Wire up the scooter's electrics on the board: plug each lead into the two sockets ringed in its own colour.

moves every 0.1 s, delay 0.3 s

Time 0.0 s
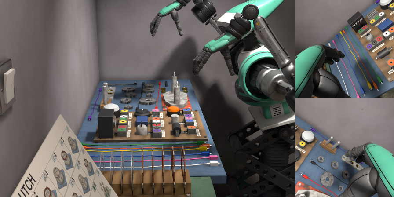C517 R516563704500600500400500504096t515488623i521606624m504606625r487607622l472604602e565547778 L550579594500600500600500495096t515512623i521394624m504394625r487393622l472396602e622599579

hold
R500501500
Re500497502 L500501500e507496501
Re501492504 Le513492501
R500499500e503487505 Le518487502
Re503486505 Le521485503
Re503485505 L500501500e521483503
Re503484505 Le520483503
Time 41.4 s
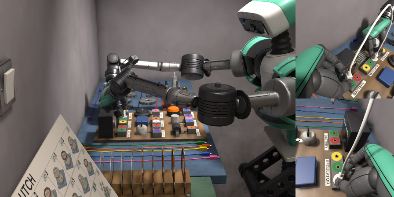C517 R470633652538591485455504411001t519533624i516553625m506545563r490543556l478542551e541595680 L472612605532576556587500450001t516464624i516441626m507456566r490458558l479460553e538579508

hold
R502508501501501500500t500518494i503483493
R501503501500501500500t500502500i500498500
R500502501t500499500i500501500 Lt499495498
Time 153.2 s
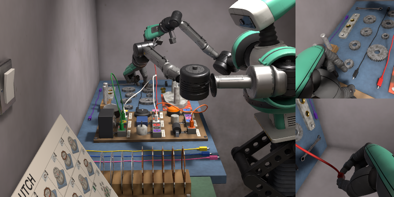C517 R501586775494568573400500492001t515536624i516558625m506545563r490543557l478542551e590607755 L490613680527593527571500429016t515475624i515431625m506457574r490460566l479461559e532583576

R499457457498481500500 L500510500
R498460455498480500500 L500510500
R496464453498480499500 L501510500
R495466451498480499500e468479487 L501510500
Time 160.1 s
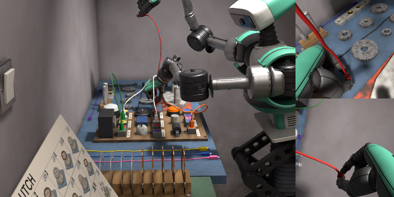C517 R491543707449577537441500419001t515536624i516559625m507544566r490542559l478541553e557574741 L505632697515593534591501459000t515464624i517442626m507456565r490459557l478459552e533587586

R496511491489511489500e497495496 L500456473r499498499
R496517490488511489500e499498499 L500462470
R495517489488511490500 L499461468
R496519489487511490500 L499462465
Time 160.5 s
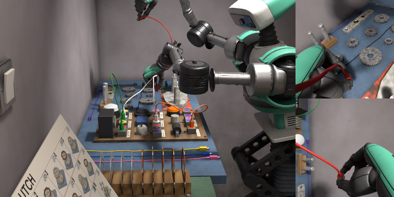C517 R491545705465587534432500427001t515536624i516559625m507544566r490542559l478541553e557569740 L505618691514593534591501459000t515464624i517442626m507455563r490458556l478458551e533578579

R497523487487510490500 L501467463
R497523487486510491500 L499469460
R496525487486511491500 L498472458
R496527487486511491500 L499476456e511494466
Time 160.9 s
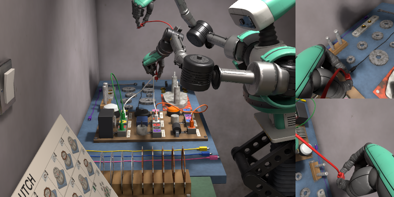C517 R489553700485597521420500440001t515536624i516559625m507544566r490542559l478541553e556570739 L505600677514593534591501459001t515464624i517442626m507455563r490457556l478458551e534573568

R496528487486511492500e504516506 L499481454e514496463
R497529487486511493500 L499488452500499499500
R497529487485511494500 L499496451500498499500
R497531488485511494500 L500509453500498500500
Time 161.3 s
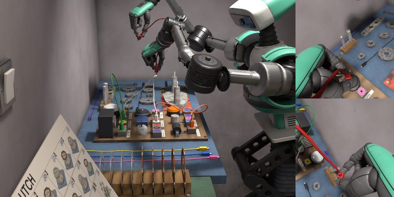C517 R488564694499600503412500453001t515536624i516559625m507544566r490542559l478541553e555576740 L504589661514593534591501459001t515464624i517442626m507455563r490457556l478458551e537571554

R497531489484511494500 L499520457500498500500
R498531490484511495500 L499531464500498500500
R498531491484511496500 L499539471500498500500e521517472
R499531492484511496500 L500544478500498500500
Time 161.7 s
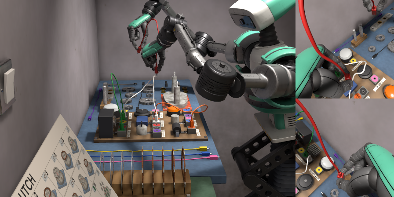C517 R487576688507598482406500467001t515536624i516559625m507544566r490542559l478541553e558583743 L504587641514593535592501461001t515464624i517442626m507455563r490457556l478458551e544573538

R499531493484511497500 L500547484
R499529495485510498500 L500546489500499499500
R500527497486509498500 L500544493500499499500
R500523499487508499500 L500538496
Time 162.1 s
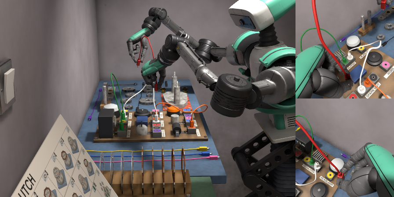C517 R486588683508591460402501481001t515536624i516559625m507544566r490542559l478541553e564592747 L504602629512593535593502463000t515464624i517442626m507455563r490457556l478458551e553580527

R500518500489507499500 L500531498499499500500
R500513500492506500500 L500523499e503505498
R501509500495504500500 L500516500500499501500
R501505500497502500500 L500510500
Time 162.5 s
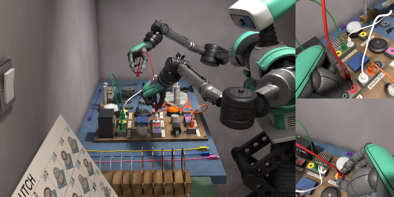C517 R486598681505582443400501493001t515536624i516559625m507544566r490542559l478541553e573597752 L504618626513593536593501464000t515464624i517442626m507455563r490457556l478458551e557588523

L501505500
hold
R500500500
hold
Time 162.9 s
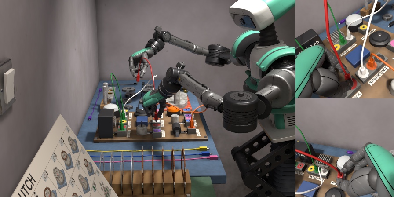C517 R486603680500576435400501500001t515536624i516559625m507544566r490542559l478541553e578598753 L504627626512593536594501466000t515464624i517442626m507455563r490457556l478458551e557590523

Re499504499
Re497511496
Re495519493
Re494523490
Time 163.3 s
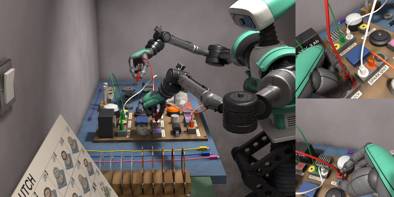C517 R486603680500576434400500500001t515536624i516559625m507544566r490542559l478541553e578598754 L504627626512593536594501466000t515464624i517442626m507455563r490457556l478458551e558590523

Re493525487
Re493524486
hold
R500500500
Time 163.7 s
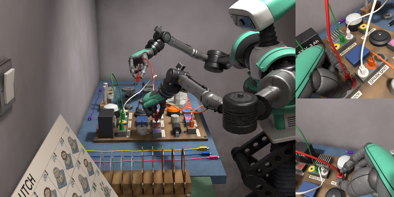C517 R486603680500575434400501500001t515536624i516559625m507544566r490542559l478541553e576604751 L504627626512593536594501466000t515464624i517442626m507455563r490457556l478458551e557590523

hold
hold
R501500500
R502500500500497500500
R505499499500492500500
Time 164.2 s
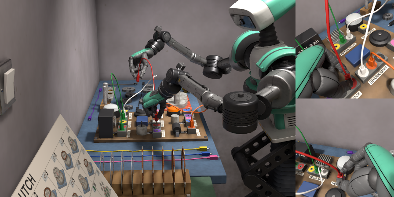C517 R486603680500576435400501500001t515536624i516559625m507544566r490542559l478541553e575610747 L504627626512593536594501466000t515464624i517442626m507455563r490457556l478458551e557590523

R514498498500488500500
R524497496501485500500
R538497494501482500500
R548497492501481500500
R554498491501481500500t501505499i501493498
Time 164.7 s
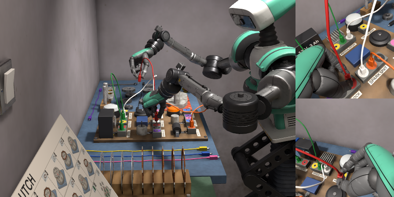C517 R487603680505576435400501493001t515536624i516559625m507544566r490542559l478541553e575610747 L504627626512593536594501466000t515464624i517442626m507455563r490457556l478458551e558590523

R556500490501482500500t501507498i501492497m500501499r500500499
R556504490500482500500t501508498i501491497m500501498r500501498l500501499
R555507491500481500500t501510497i501490496
R547511492500481500500t501511496i501489496m500500498r500501498l500501499
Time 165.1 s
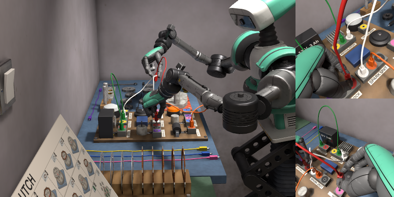C517 R506602677522577440406501467001t515535624i516559625m507544566r490542559l478541553e581610751 L504627626512593536594501466000t515464624i517442626m507455563r490457556l478458551e557590523

R537514493501483500500l500500499
R524516495501486500500t501511496i502489496
R514515497500489499500
R507513498500491499500t500507498i501493497
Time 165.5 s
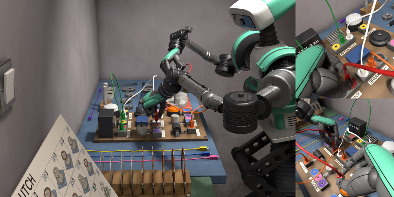C517 R528604674535577447417500445001t516536624i516558625m507545564r490543557l478542552e591611754 L504627626512593536594501466000t515464624i517442626m507455563r490457556l478458551e558590523

R503509499500494500500t500504499i501496499m500500501
R500505500r500499501l501500501
R500502500500499500500m500500502r500499502l501499502
hold
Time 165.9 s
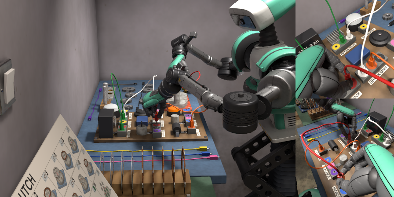C517 R535610672543577453426501433001t516536624i516558625m507545563r490543556l478542551e593614752 L504627625512593536594501466000t515464624i517442626m507455563r490457556l478458551e558590523

hold
hold
L500502500502500499500
L500504500503500499500
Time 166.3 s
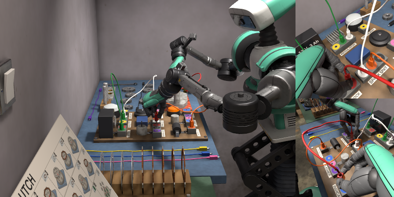C517 R536612672545577455429501430001t515535624i516559625m507545565r490542558l479541553e593615752 L504627626512593536594501466000t515464624i517442626m507455563r490457556l478458551e557590523

L500505499502500499500
L500505500
L500506500
L501507500
Lt501487496i502513495
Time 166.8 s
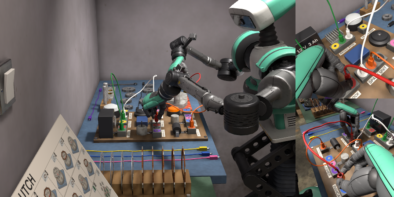C517 R535612672545577455429501430001t515535624i516559625m507545565r490542558l479541553e593615752 L504628626513592538594501466000t515464624i517442626m507455563r490457556l478458551e558591522

hold
hold
hold
L500507499501500498500t501484494i502516494
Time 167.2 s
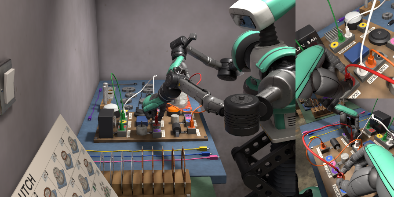C517 R536612672545577455429501430001t515535624i516559625m507545565r490542558l479541553e593615752 L504630626513592538594501466000t516464624i517442626m507455563r490457556l478458551e558592522

L500511499503501497500t502475490i503524489m500500501r500500501
L500513499502508497500t503472487i504528486
L500514499500515498500m500499500
L499512501499519499500m500500499r500500499
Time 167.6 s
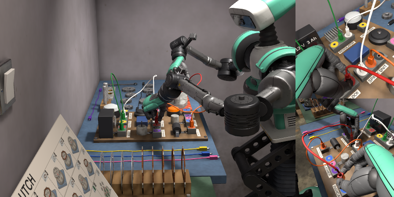C517 R536612672545577455429501430001t515535624i516559625m507545565r490542558l479541553e593615752 L504630626513591539594501466000t516464624i517443625m507455563r490457556l478458551e559592522

L500513500499520499500t503473488
L500514501499521498500
L500515501499520498500
L501514501499513499500
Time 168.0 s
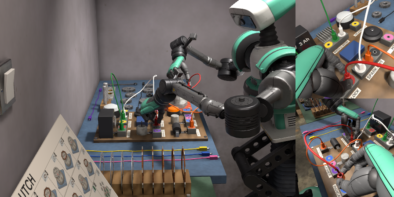C517 R536612672545578455429501430001t515535624i516559625m507545565r490542558l479541553e593615752 L503632626521590538587500451000t516463624i517443625m507455563r490457556l478458551e558593522

L502514500499506499500
L503513500e499500501
hold
hold
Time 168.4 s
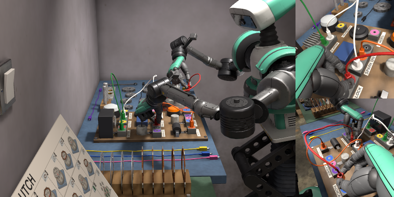C517 R536612672545578455429501430001t515535624i516559625m507545565r490542558l479541553e593615752 L503633626529590532573501431000t520464624i516444625m507455563r490457556l478458551e556595525

hold
Re501493504
Re505477512
Re508463517
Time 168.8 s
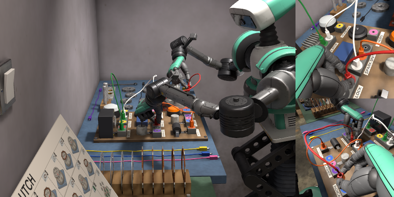C517 R536612672545578455429501430001t515535624i516559625m507545565r490542558l479541553e593615752 L503633625530590532572501431000t520464624i516443625m507455563r490457556l478458551e555594525

Re509457516
Re508457513
Re506460509
Re505467506
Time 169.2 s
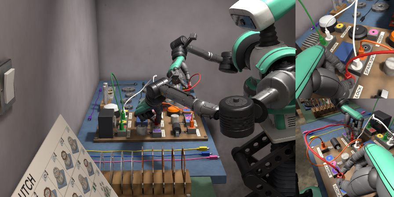C517 R536612672545578456429501430001t515535624i516559625m507545565r490542558l479541553e594607756 L503633625530590532572501431000t520464624i516443625m507455563r490457556l478458551e555594525

R498499499e503472504
Re503480503
R499500500
hold
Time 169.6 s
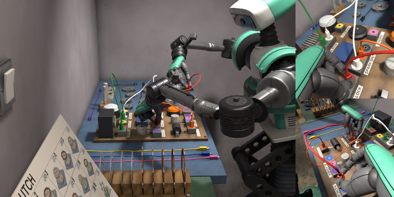C517 R536612672545578456429501430001t515535624i516559625m507545565r490542558l479541553e597592760 L503633625530590532572501431000t520464624i516443625m507455563r490457556l478458551e556594525

hold
hold
L502508500499500499500t499483494i503517493
L501503500500500500500t500497499i501503499
L500502500t500501500i500499500
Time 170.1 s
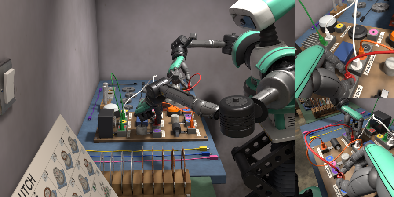C517 R536612672545578455429501430001t515535624i516559625m507545565r490542558l479541553e598586761 L503633625530590532572501431000t520463624i516443625m507455563r490457556l478458551e555594525

R499499499 L500499500t500501500i499499500
R499498496e494505498 L498491497t499501500i499499500
R498496491e489513497 L496483494t499502500i499498500
R495492481e478526493 L497480489t498505500i499495500m500501503r500502502l500501502
R493490472500501500500 L501483487t496505500m500500504r500501504
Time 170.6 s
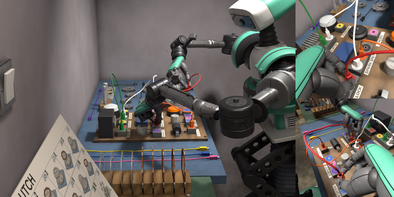C517 R536612672545577455429501430001t515535624i516559625m507545565r490542558l479541553e598587761 L503633625530590532572501431002t521465624i517441625m507455563r490457556l478458551e556594525

R491487467500507500500 L504481484m500502505r500503505l501502506
R492488467499514499500 L505482482i500498500m500501506r500501506l501501503
R493488469499519499500i500494498m500499501 L505481481t499500500m500499504r500500504
R493490470498520499500t500506498i500493497 L505481481t499500500m500499504r500499503l501501503
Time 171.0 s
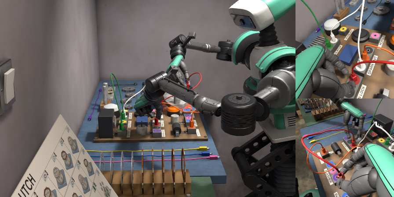C517 R533609665545577455429501430001t515535624i516559625m507545565r490542558l479541553e590595758 L502626622530590532572501431009t518470624i515437625m507456565r490458558l478459552e557591523

R491491470498521499500t501508498i501491497m500500499r500500499l500501499 L504482481t499500500r500500502
R489492470498521499500t501509497m500501498r500501498 L503482481r500500502
R488492470498521499500t501510497i502490497l500501499 L502482480m499500502l500500502
R487493470498521499500t501511497i502488496l500500499 L501482479500501500500r500500501l500500501
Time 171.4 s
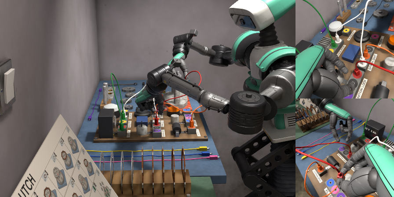C517 R530605654536577447417501445001t515535624i516559625m507544565r490542558l479541553e582599755 L504619615529590532572501431011t516472624i515435625m507456570r490459563l478460556e562589519

R486494471498521499500m500500499 L501483479499502501500
R484494472498521499500 L500483479498503501500m500500501
R482495473498521500500i502489496 L499483480497503502500
R480496474498522500500 L497484479497503502500
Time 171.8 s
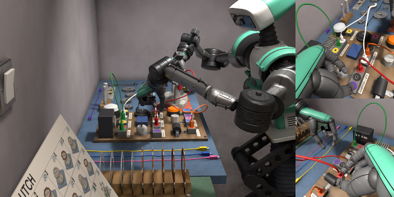C517 R525602641520575437405501470001t515536624i516558625m507545564r490543557l478542552e570602748 L505612608529590532572501431011t515472624i515435625m506456573r490459566l479461559e566587516

R479498477498521500500 L496486478497503503500
R476498479498521500500 L495487478497504503500e503493498
R474500482498521500500t501510497i501491497 L492487479497504503500
R472501485498521501500t501511496i501490496 L490489479497504503500
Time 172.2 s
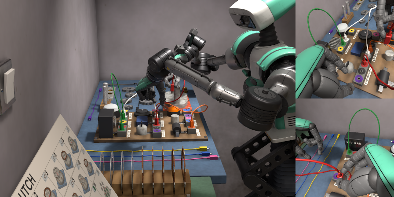C517 R516599629499573431400501502001t515536624i516558625m507545563r490543556l478542551e556605736 L504605598528592528569501428011t515472624i515435625m506456574r490460566l479461559e568585514

R470503488499521501500t501510497i501491497 L489492479497505503500
R469504490499521501500t500508497i501492497 L487494479496505504500
R469506493498521500500t501509497i502490496e487496472 L485496481496505505500
R469509496498521501500t501510497i502489496e490497475 L483498482496505505500
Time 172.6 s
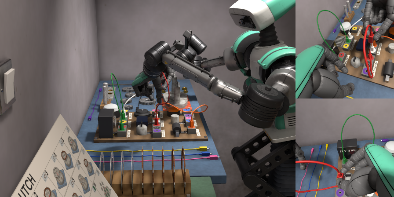C517 R505599621479571432405502531001t515536624i516558625m507545563r490543556l478542551e546605721 L501600589525594523565501424011t515472624i515435625m506456574r490460566l479461559e568582514

R469512499499521501500t501509497i502491497e492499476 L481501484496506505500
R470515501499520501500t501508498i501492498e494502477 L480503485495506505500
R470520504499518501500t501510497i501491497e497504483 L481506487495506506500
R471527506499515501500t500505499i500494498e500508489 L482506490496506506500
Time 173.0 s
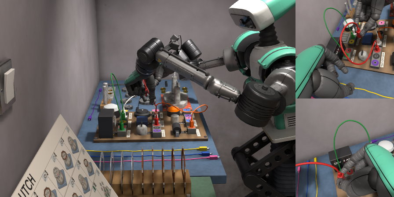C517 R494601619462569438416502553001t515536624i516558625m507545563r490543556l478542551e540604710 L496598582522596517560501420011t515472624i515435625m506456574r490460566l479461559e566582516

R473533509499509501500t500504499i500495498m500500501l501500501e504511498 L485506493496505506500
R478538510t500506498i501494498r500500501e506514506 L487506495497505505500
R485536509t501506498i501495498m500500502e507513509 L491504497497504504500
R492531507t501507498i501493498e506512507 L493504498498503503500
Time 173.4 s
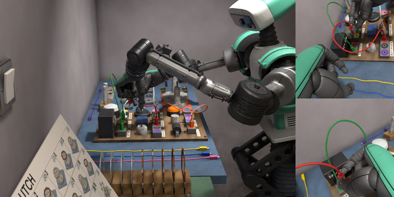C517 R481607620447568450432501574001t515536624i516558625m507545563r490543556l478542551e539605703 L488600575515598510553500415011t515472624i515435625m506456574r490460566l479461559e562582519

R497522504500500500500t501504499i501495499e505508505 L495502498
R499516503t500504499r500499501l500499501 L497502498500501501500
R500508501 L498501499
Rm500499501
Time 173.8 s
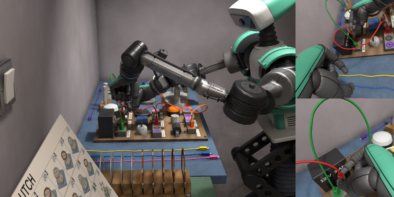C517 R472623624443567452436501577001t515536624i516559625m507545565r490543557l479542552e541610705 L482602573509599505548500412011t515472624i515435625m506456574r490460566l479461559e560582520

hold
hold
hold
R500499501499500496500
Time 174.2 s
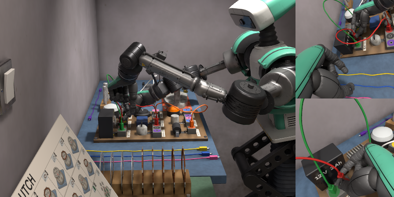C517 R472628624444567452436501577001t515535624i516559625m507544565r490542558l478541553e542612706 L481603573509600505547500412011t515472624i515435625m506456574r490460566l479461559e559582521

R500499501499500493500
R500500501500500494500
R501502500
R500503500
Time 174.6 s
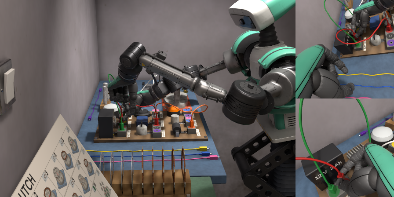C517 R472628624444567452436502577001t515535624i516559625m507544566r490542558l478541553e542612706 L481603573509600505547500412011t515472624i515435625m506456574r490460566l479461559e559582521

R500505500
R500506500
R501507500
hold
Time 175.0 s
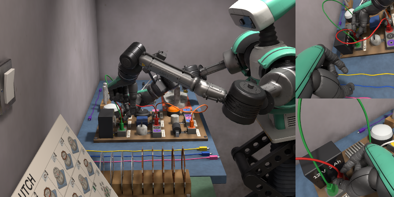C517 R472628625448571452437506577001t515535624i516559625m507544566r490542558l478541553e542612705 L481603573509600505547500412011t515472624i515435625m506456574r490460566l479461559e559582521

Rt501506499i501494498
R500501500t500505499
Rt501507498m500501499
Rt501508497i501492497r499501499l500501499
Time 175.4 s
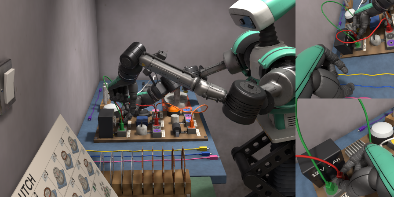C517 R472630625448571452437506577001t515535624i516559625m507544566r490542558l478541553e542613706 L481603573509600505547500412011t515472624i515435625m506456574r490460566l479461559e559582521

R500502500t501511496i501490496m500501498
R500506499499500500500t501518494i502482493m500500499
R500510499498500500500t503527489i505474488
R500512499498497500500t503527488i505474487r500500499
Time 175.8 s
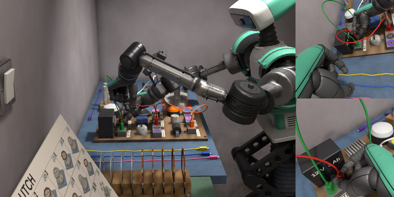C517 R472630625448571452437506577001t516536624i517558625m507545565r490542558l478541553e542613706 L481603573509600505547500412011t515472624i515435625m506456574r490460566l479461559e559582521

R500513500499493500500m500500499l500500499
R499513499500490499500r500500499
R499513499501489499500t501526488e504499514
R499514499501489498500t501527488i504475488
